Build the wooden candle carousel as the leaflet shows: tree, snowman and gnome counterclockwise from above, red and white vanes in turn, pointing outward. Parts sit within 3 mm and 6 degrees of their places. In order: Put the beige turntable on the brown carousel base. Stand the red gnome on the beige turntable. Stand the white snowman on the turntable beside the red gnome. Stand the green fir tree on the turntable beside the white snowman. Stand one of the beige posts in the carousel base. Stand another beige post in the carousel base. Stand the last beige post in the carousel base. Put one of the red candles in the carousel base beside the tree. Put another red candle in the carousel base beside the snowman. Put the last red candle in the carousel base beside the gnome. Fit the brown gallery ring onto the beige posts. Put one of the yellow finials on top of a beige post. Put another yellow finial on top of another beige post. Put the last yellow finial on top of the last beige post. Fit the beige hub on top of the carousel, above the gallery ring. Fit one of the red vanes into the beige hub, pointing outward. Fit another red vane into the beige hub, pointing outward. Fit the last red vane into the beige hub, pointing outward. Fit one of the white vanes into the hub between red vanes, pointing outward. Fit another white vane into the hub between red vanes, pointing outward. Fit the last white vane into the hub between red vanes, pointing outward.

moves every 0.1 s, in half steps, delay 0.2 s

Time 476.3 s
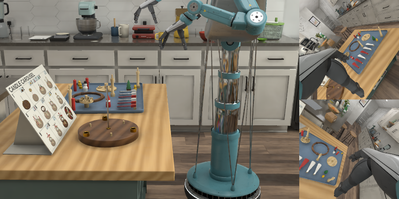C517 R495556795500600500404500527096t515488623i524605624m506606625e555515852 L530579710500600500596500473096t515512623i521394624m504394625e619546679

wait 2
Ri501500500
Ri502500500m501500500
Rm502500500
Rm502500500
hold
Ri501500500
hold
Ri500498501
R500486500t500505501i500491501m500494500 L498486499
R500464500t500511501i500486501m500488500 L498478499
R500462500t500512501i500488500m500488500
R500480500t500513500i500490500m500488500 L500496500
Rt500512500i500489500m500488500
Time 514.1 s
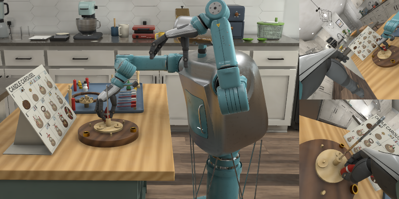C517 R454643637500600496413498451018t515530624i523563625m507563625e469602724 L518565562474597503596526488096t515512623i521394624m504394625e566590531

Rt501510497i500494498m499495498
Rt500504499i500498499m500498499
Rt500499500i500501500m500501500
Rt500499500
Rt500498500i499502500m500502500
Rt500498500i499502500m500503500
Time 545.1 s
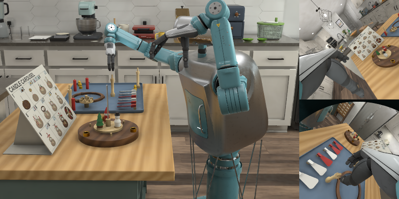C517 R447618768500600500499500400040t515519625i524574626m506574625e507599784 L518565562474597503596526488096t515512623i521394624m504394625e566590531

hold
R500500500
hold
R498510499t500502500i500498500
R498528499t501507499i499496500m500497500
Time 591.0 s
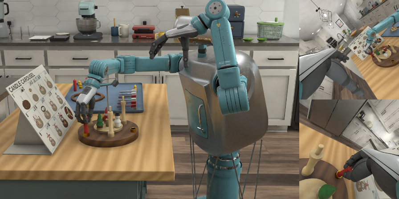C517 R437637607498600496449495414009t514534624i524556625m506559625e471599698 L518565562474597503596526488096t515512623i521394624m504394625e566590531

R498508499
R498508499
hold
Rt502512496i498495498
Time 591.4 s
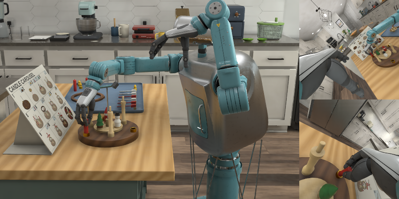C517 R436639607497600496449495414009t514534624i524556625m506559625e471599699 L518565562474597503596526488096t515512623i521394624m504394625e566590531

hold
hold
Rt501507498i499497499m500496499
Rt500501500i500499500m500499500
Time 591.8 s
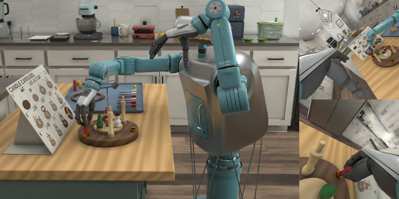C517 R437639607497600496449495414009t515534624i524556625m506559625e471600698 L518565562474597503596526488096t515512623i521394624m504394625e566590531

R500502500t500499500i500501500m500501500
Rt500498500i500501500m500502500
Rt500498500i500502500m500502500
Rt500498500i500503500m500503500
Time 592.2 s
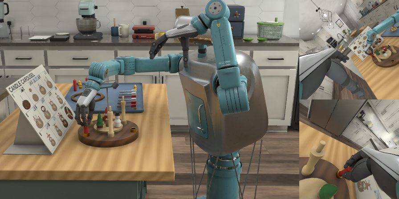C517 R437639607497600496449495414013t514532624i524558625m506561625e471600698 L518565562474597503596526488096t515512623i521394624m504394625e566590531

Rt500493500i500510500m500508500
Rt501492500i500511500m500508500
Ri500509500
hold
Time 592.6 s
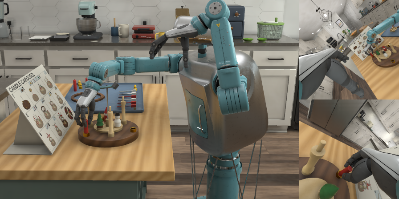C517 R437639607497600496449495414023t514527624i524564625m506567625e471600698 L518565562474597503596526488096t515512623i521394624m504394625e566590531

Rm501501500
hold
R502490501
R502472501e501480503
R502450501e502468501
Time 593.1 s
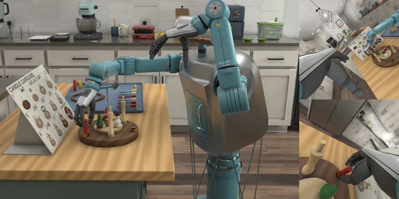C517 R437639607497600496449495414033t515523624i524571625m507570625e471600698 L518565562474597503596526488096t515512623i521394624m504394625e566590531

R499430502e505460496
R500418500
R500418500
R500426500
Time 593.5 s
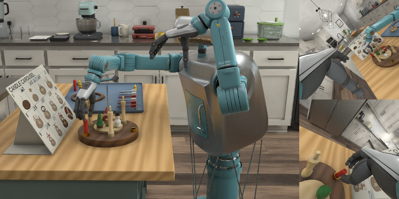C517 R437627607497600496449495414033t515523624i524571625m507571625e472591698 L518565562474597503596526488096t515512623i521394624m504394625e566590531

R500438500
R503450499
R500462500
R500476500
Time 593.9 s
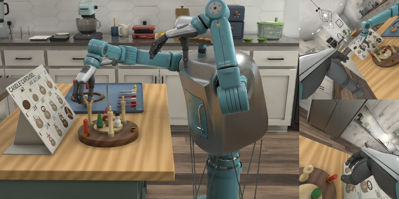C517 R437612607498600496449495414033t515523624i524571625m507571625e474585695 L518565562474597503596526488096t515512623i521394624m504394625e566590531

R500490500
hold
hold
B499498503
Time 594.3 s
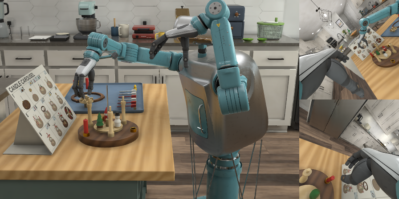C517 R437608607497600496449495414033t515523624i524571625m507571625e474583694 L518565562474597503596526488096t515512623i521394624m504394625e566590531

B494492512
B488482526
B481471540
B476463551
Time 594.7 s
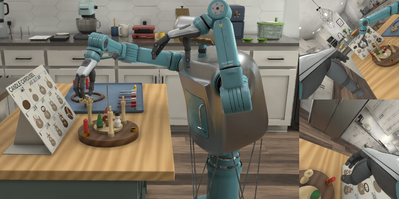C517 R439608605498600496452496413033t515523624i524571625m507571625e474583694 L521566563475597503596526491096t515512623i521394624m504394625e569590532

B472457560
B470452567
B469449570
B469449570
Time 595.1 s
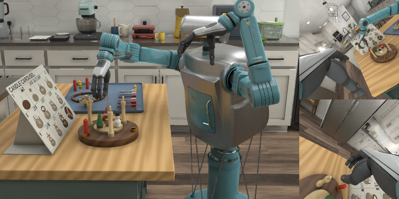C517 R457608601498600496467496406033t515523624i524571625m507571625e476583694 L545566573474597498596526507096t515512623i521394624m504394625e595590548

B470451568
B473456562
B477462553
B481470542
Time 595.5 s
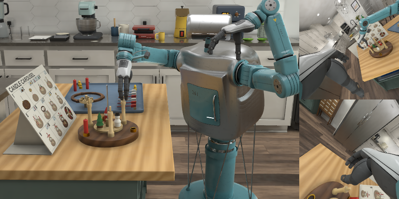C517 R482608600499600496490495401033t515523624i524571625m507571625e480583694 L575565594475597492592526530096t515512623i521394624m504394625e632590585

R498502499498500499500 B486479530
B493490516
hold
hold
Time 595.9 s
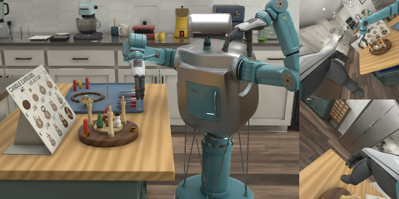C517 R492608601500600495500495400033t515523624i524571625m507571625e480583695 L585565604476597490588526539096t515512623i521394624m504394625e643590601

hold
hold
R500498500
hold
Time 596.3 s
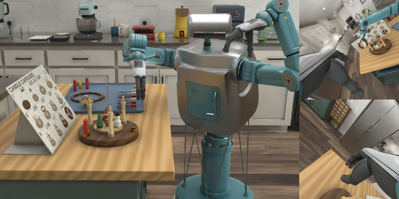C517 R492608601500600495500495400033t515523624i524571625m507571625e480583695 L585565603476597490589526539096t515512623i521394624m504394625e643590600

hold
hold
R489490519500502500500
R476482539500504500500
R457484565500508500500
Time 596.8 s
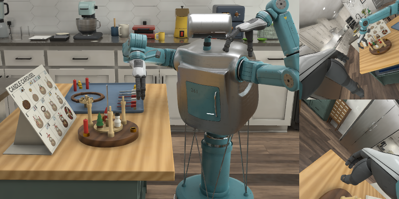C517 R492608600500600495500495400033t515523624i524571625m507571625e480583695 L585565603476597490589526539096t515512623i521394624m504394625e643590600

R445496586501512498500
R435506604501514498500e429506598
R430510612503518499500
R428512616503520499500
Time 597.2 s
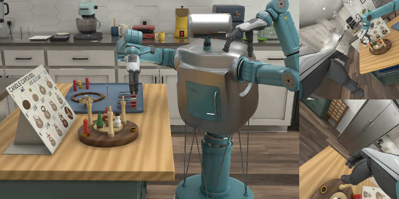C517 R482605616500600494493494400033t515523624i524571625m507571625e466584712 L585565603476597490589526539096t515512623i521394624m504394625e643590600

R427514615503522499500
R427516615503522499500
R428516616503524499500
R428516616503526499500e487514614
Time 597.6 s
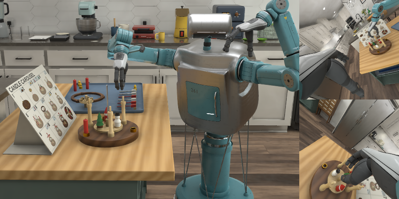C517 R467608640499600495478495403033t515523624i524571625m507571625e455588735 L585565603476597490589526539096t515512623i521394624m504394625e643590600

R427514615503526499500e497510613
R429514614503526499500
R429516614503526499500
R431516615503526499500
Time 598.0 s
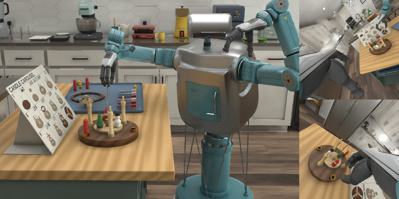C517 R451611664498600496460496408033t515523624i524571625m507571625e454591759 L585565603476597490589526539096t515512623i521394624m504394625e643590600

R433514616503528499500
R435514617503528499500
R436514618503528499500
R438516619501528498500
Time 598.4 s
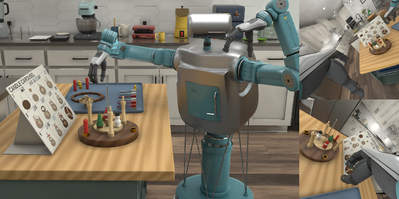C517 R438614686498600497445497417033t515523624i524571625m507571625e457594775 L585565603476597490589526539096t515512623i521394624m504394625e643590600

R442516621501528498500
R443514622503528499500
R445514623503526499500
R446514621502526501500e543510554
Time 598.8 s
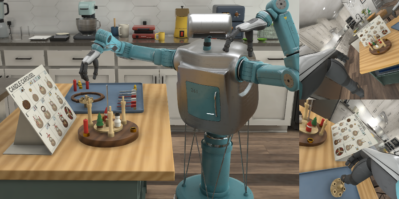C517 R424617711499600498429498430033t515523624i524571625m507571625e466597793 L585565603476597490589526539096t515512623i521394624m504394625e643590600

R448514622502526501500e542512544
R447516624501526498500e539512538
R447516624501524498500
R447514624502524501500
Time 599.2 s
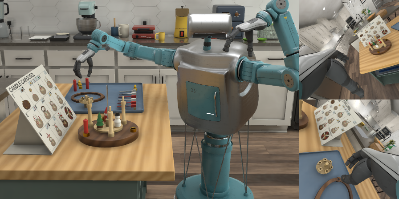C517 R411621741499600499415499447033t515523624i524571625m507571625e477600806 L585565603476597490589526539096t515512623i521394624m504394625e643590600

R449514623502522501500
R449516623503522499500
R449516620502520501500
R453516609500516500500e497504496
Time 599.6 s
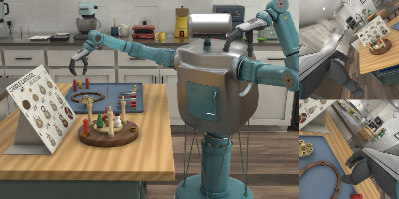C517 R399624767500600499407500462033t515523624i524571625m507571625e481600810 L585565603476597490589526539096t515512623i521394624m504394625e643590600

R461516595500514500500e489506491
R467520575502510501500
R475522557502508501500
R486528529
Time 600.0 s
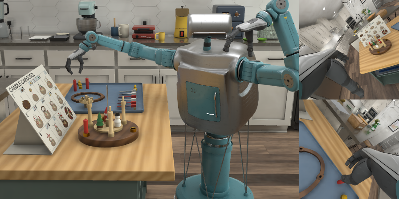C517 R391627788501600499404500472033t515523624i524571625m507571625e480600809 L585565603476597490589526539096t515512623i521394624m504394625e643590600

R495530509
R500520500
hold
hold
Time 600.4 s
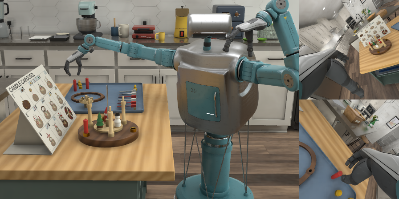C517 R387633796500600500403500476033t515523624i524571625m507571625e480601808 L585565603476597490589526539096t515512623i521394624m504394625e643590600

hold
R500500500
R500502500
R501516498
R501532498
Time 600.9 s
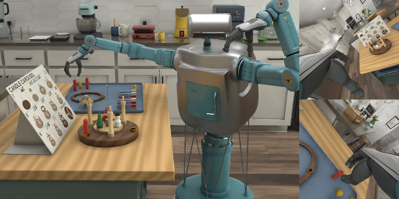C517 R387634795500600500403500476033t515523624i524571625m507571625e480601809 L585565603476597490589526539096t515512623i521394624m504394625e643590600

R501540498
R500540500
R502534501
R502524501
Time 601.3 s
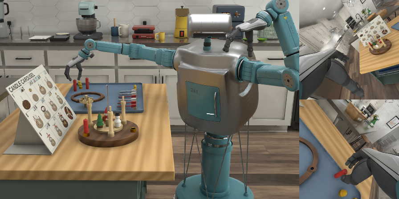C517 R387641795500600500403500476033t515523624i524571625m507571625e481601809 L585565603476597490589526539096t515512623i521394624m504394625e643590600

R500512500
hold
hold
hold
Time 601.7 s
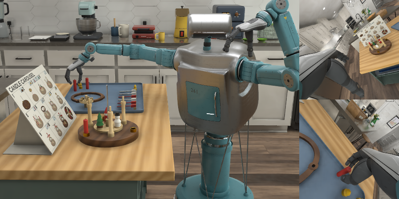C517 R387645795500600500403500476033t515523624i524571625m507571625e481601810 L585565603476597490589526539096t515512623i521394624m504394625e643590600

Rt500505500i500495500m500495500
hold
Rt500505500i500495500m500495500
Rt500505500i500495500m500495500
Rt500504500i500495500m500495500
Rt500504500i500495500m500494500
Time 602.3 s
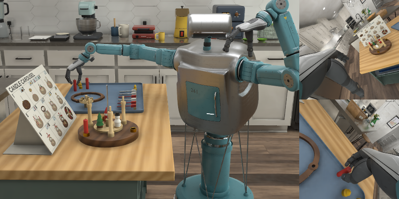C517 R387645795500600500403500476022t515528624i524565625m507565625e481601810 L585565603476597490589526539096t515512623i521394624m504394625e643590600

Rt500504500i500495500m500494500
Rt500504500i500495500m500494500
Rt499500500i500494500m500499500
Rt500505498i499498499m499498498
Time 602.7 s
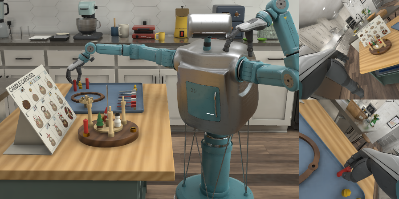C517 R387645795500600500403500476013t515532625i524560626m507559626e481601810 L585565603476597490589526539096t515512623i521394624m504394625e643590600

Rt501511496i499497498m499496497
Rt501512497
R501488498502500501500
R503466495t501509498i499495499
